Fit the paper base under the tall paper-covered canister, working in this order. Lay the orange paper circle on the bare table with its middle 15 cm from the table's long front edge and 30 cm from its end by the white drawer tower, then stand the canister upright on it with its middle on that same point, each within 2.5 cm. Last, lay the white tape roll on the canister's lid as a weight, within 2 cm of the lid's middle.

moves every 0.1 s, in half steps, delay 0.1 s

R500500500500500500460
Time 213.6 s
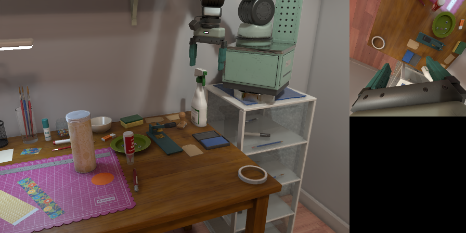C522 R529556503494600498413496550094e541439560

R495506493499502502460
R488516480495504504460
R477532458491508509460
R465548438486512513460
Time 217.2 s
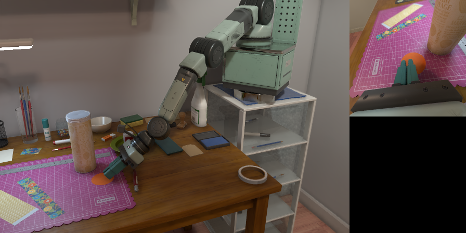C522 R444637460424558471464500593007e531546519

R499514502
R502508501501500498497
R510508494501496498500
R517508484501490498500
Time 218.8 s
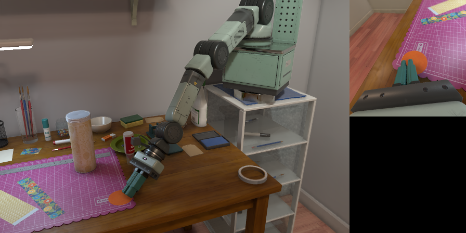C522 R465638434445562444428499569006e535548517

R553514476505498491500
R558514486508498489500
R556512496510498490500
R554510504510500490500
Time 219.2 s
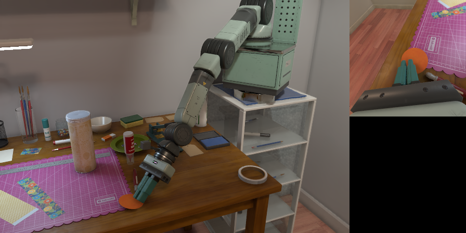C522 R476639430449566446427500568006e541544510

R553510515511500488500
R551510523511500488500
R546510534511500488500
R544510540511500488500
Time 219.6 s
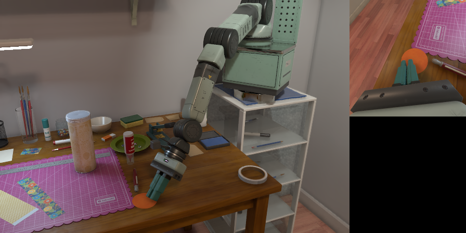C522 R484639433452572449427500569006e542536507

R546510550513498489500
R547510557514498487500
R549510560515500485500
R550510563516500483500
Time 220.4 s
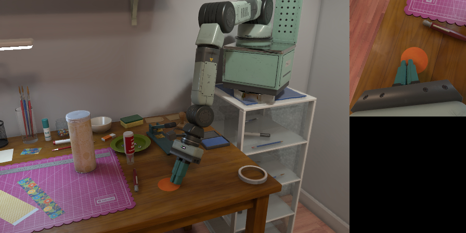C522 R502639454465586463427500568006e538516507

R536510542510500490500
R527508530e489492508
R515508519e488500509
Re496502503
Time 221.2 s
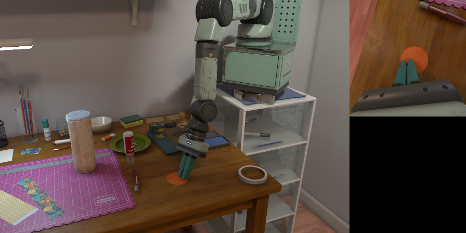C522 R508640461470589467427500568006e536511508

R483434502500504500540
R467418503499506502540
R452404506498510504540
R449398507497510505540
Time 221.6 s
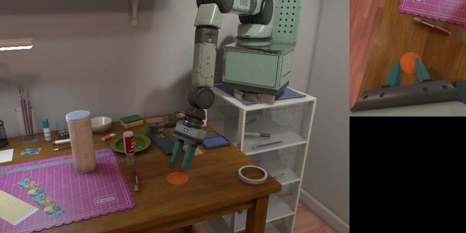C522 R504626462468589468429500571046e536500509

R444394506497512505540
R440396506497512505526
R437402507497512505500
R427406513497512505500
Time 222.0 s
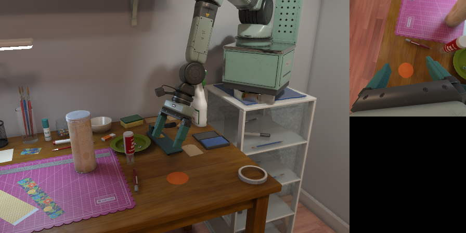C522 R492605463462587469435499576094e539484512

R418418517497514505500
R407430521497514505500
R397446527496514507500
R394460529496512507500
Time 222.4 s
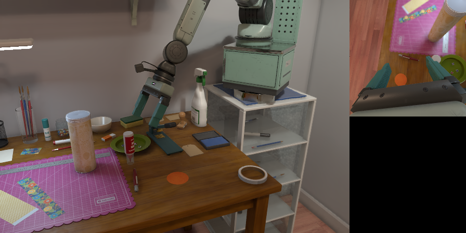C522 R474588467456585471443499582094e542475514

R389478533497512505500
R386488534497512505500
R388498535497512505500
R385500536497512505500e449552518
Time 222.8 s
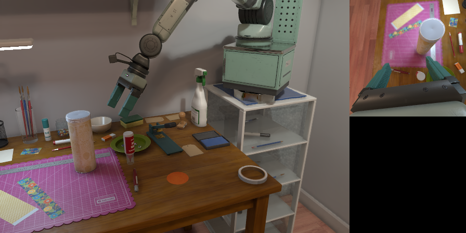C522 R451584474450582473450499587094e536479516

R392504535495512504500e450558521
R398502534495510504500e456560519
R424502523497508505500e468550513
R446500516e478538511
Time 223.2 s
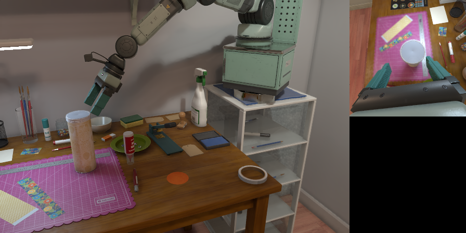C522 R430584480446580475457499590094e526491520

R476500507499502502500
hold
R500500500
R500500500
R498502499
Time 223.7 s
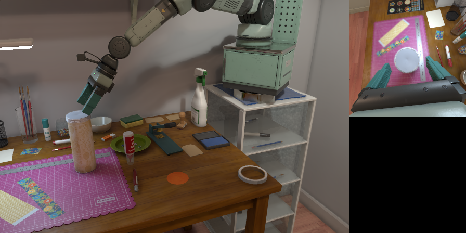C522 R425584482445580475459499591094e523496521

R495508497
R488518493
R480532491499502502500
R474542489
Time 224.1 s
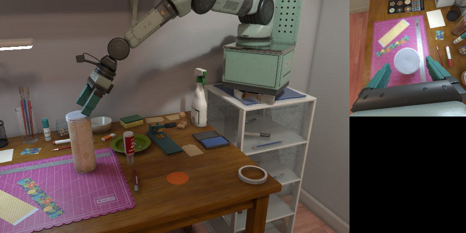C522 R424586481445580475458499591094e523499521

R473544488
R474542486497500501500
R479534489
R484526491
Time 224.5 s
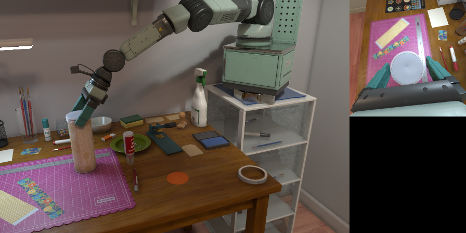C522 R419595479444579475459500591094e520514523

R491512495
hold
hold
R500500500499500502486
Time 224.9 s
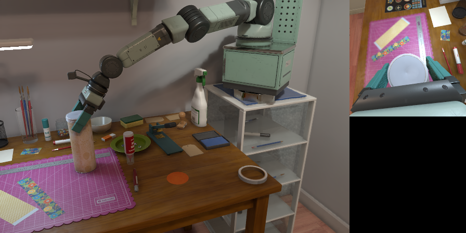C522 R416598478444579475459500591094e518522525

hold
hold
hold
R500498500
R500490500
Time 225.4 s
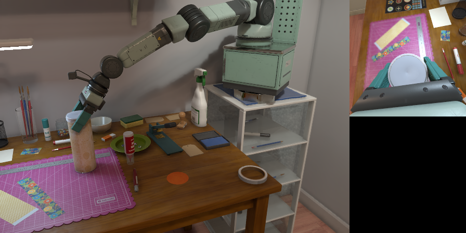C522 R416598478443578474459500591083e518521525

R500478500
R500466500
R502460501
R500462500
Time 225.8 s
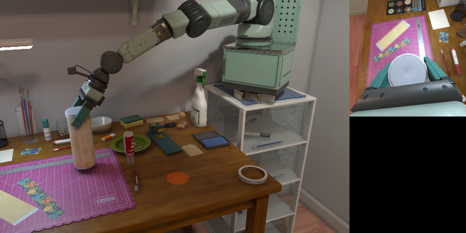C522 R416593478443578474459500591083e519518524

R500470500
R500486500
hold
hold
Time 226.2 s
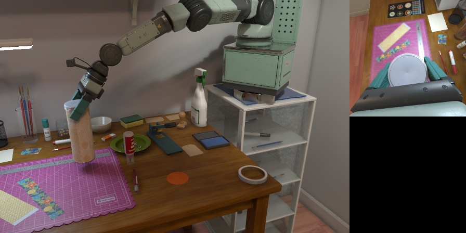C522 R417588478443578475459500591083e519512523

R513498493500498500500
R528496486500496500500
R550492475500492500500
R568490471501490498500
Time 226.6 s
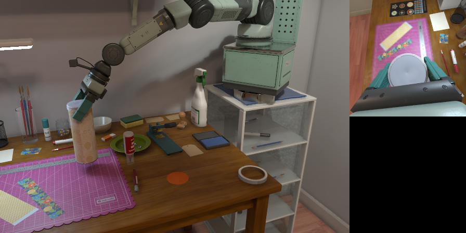C522 R420588476444578473458500591083e521509521

R585490464501488498500
R597490463500486500500e532418490
R600494465500486500500e524420502
R601494468501486498500
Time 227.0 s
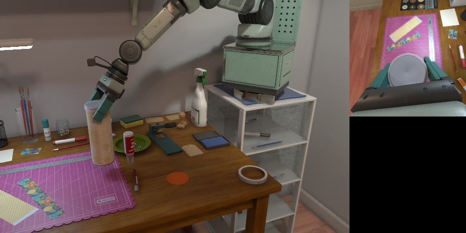C522 R438586469446578468449500586083e528494517

R603498473501486498500
R605498477500484500500
R605502482500484500500
R606502484501486498500
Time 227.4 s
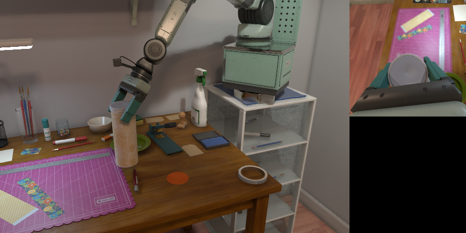C522 R460585463450578463441500580083e531480520

R604506488501486498500
R605506491501486498500e507472513
R604506492500486500500e510476507
R600506490498486499500e513482500
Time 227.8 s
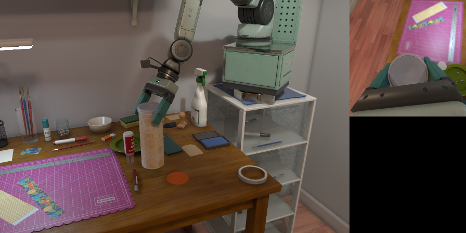C522 R482586461454579459433500574083e532473524

R586514492498488499500e509494496
R569522494501490498500e504506493
R545534497
R522542498
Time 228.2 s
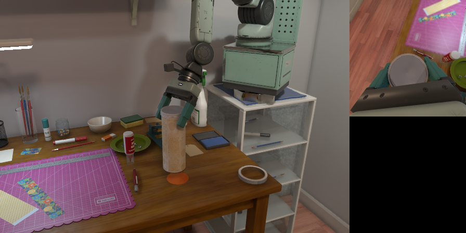C522 R498589459458579455427500568083e534471523

R509544500
R503536499
R500524500
R500516500
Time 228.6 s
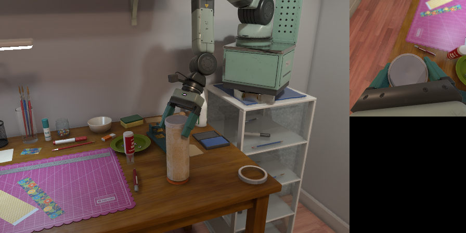C522 R500597459458579455427500568083e531477521

hold
hold
hold
R500500500500500500511
hold
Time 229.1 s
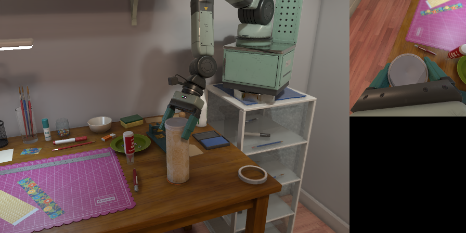C522 R500599459458579455427500568083e530479521

hold
hold
R508498506
R517496518
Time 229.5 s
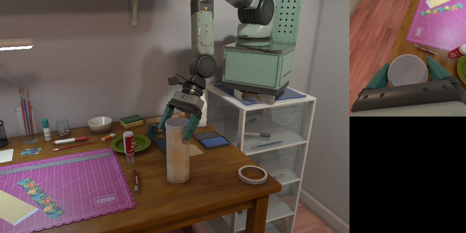C522 R500599460458579455427500568094e530479521

R530494532
R541492547
R560498544504502497500
R581516530506504494500
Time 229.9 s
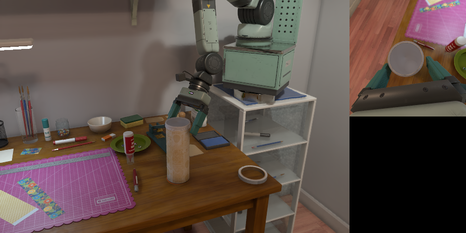C522 R509597468458579456427500569094e530475524

R599536506506506492460
R601550489507506490460
R603556478509506491460
R603558473508506493460
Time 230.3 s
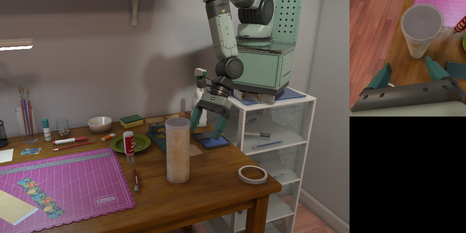C522 R527605467461583461430501571083e536478517

R603556473508506493460
R604556476506506492461
R605556474506504492500
R602556475506504492500
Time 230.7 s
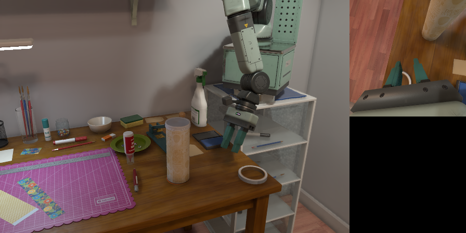C522 R550618462464588468433500575022e551491502

R600554474506504492500
R589550478506506492500
R573540482506504494500
R553528485505502496500
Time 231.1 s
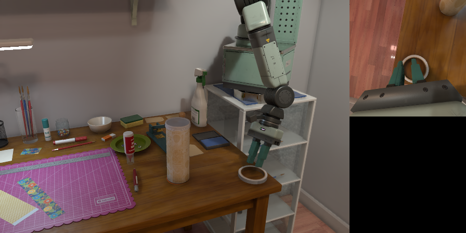C522 R567628457467590472436500577022e561499497

R532516490
hold
R503502499
hold
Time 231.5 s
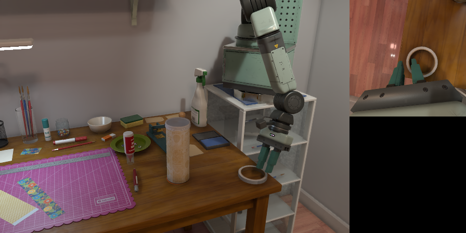C522 R573631456468591474436500577022e566503494

hold
R500510500500502500500
R500520500
R500530500
R499534497
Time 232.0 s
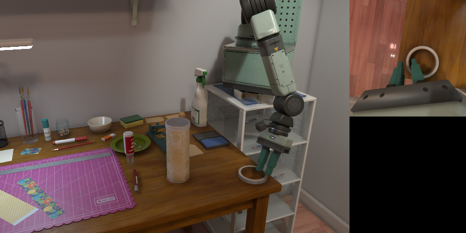C522 R573633456468591474437500577022e567505494

R500530500
R498524499
R500514500
hold
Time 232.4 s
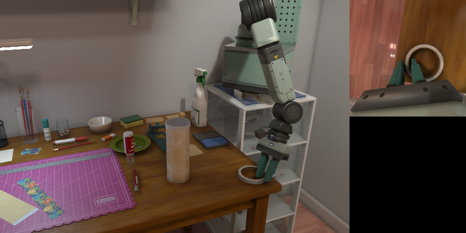C522 R573639456468591474437500577022e567511493

hold
R500500500500500500487
hold
hold
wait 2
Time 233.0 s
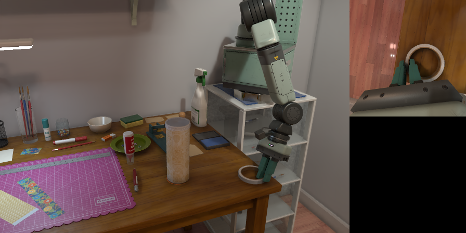C522 R573639456468591474437500577012e567511493

hold
R498496499
R498484499
R496468500
R488452501e480456507
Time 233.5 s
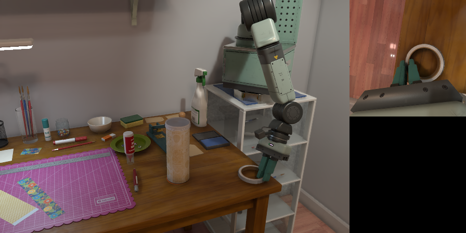C522 R573638456468591474437500577011e567510493

R477442501
R457426500500498500500
R444416499
R436410500500496500500
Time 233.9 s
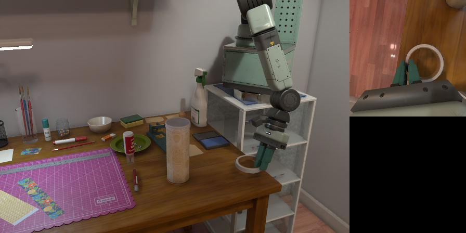C522 R568626456468591474436500577011e563499496

R436412500
R434412501500496500500
R435412499500496500500
R435410499500496500500e476424549
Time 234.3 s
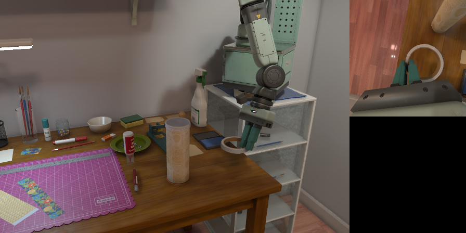C522 R555608456469591473434500575011e556481503

R436410500e477428551
R438416501502496501500
R448428499
R459446501500498500500
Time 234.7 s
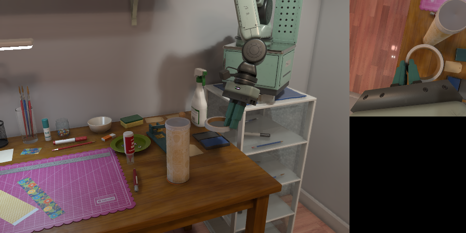C522 R542590456470591472432500574011e552466513

R475464500
R487482500
hold
R499500502
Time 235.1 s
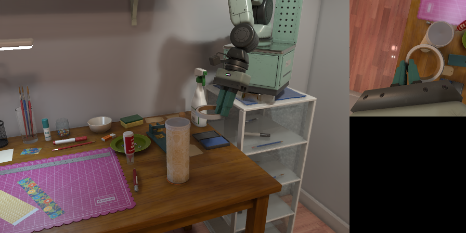C522 R536581455470591472432501573011e550461519

hold
R497500501
R489500499
R476500498
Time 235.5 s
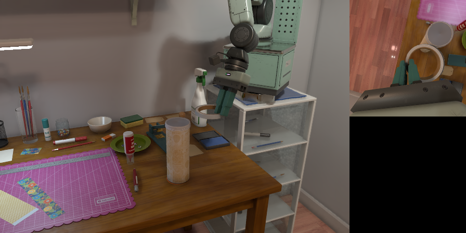C522 R536581456470591472432500573011e550461519

R459500501
R445500500
R433500498
R429498496
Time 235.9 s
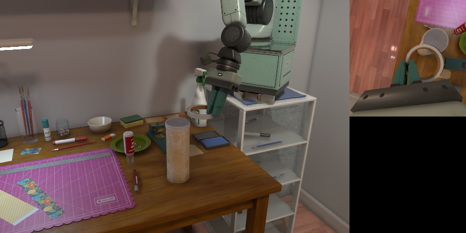C522 R526581456470591472432500573011e544463521

R433498498
R441500500
R454508500
R470516500
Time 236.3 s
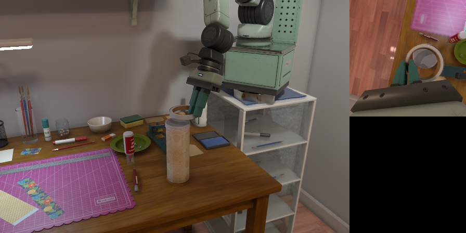C522 R515581455470591472432500573011e538465524

R487524500
R491524500
R498520499
R500512500
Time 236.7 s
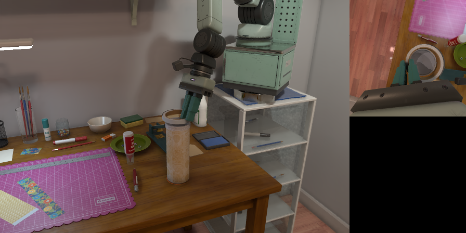C522 R510585455470591472432500573011e536469523

hold
R500502500
hold
hold
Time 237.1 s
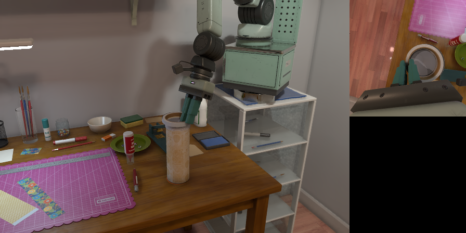C522 R510587455470591472432500573011e536470522

R500498500500500500503
hold
R500500500500500500508
hold
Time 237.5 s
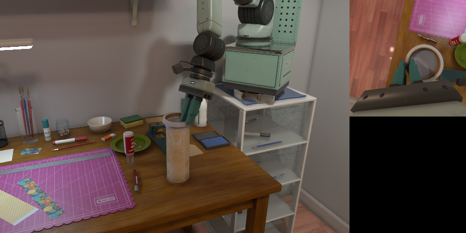C522 R510587455470591472432500573019e536470522

R500498500
R500486500
R502474501500500500540
R504460505501500498540
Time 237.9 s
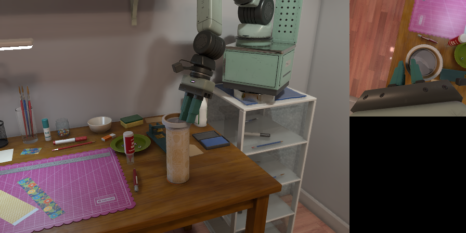C522 R510585455470591472432500573026e536469522

R512452511503500499540
R531454528504500497540
R549464544506500494532
R556474553506500492500
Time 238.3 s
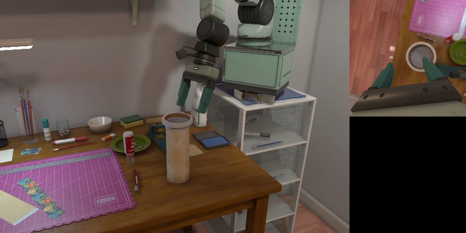C522 R515576459472592473432500573083e537462527

R550480550508500493500e512464529
R543484539e507472524
R527490526505500496500e505482516
R516494513e502492508
